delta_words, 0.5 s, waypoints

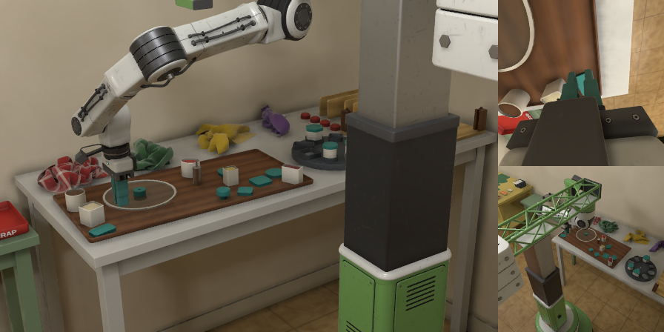R -347 728 1636, 0 100 0, 52 0 -86, 14. Base. Camera 810, -1 37 93, 100 3 0

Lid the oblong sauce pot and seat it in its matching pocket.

R left 50 down 38 near 31 tipaway 0 B500500500
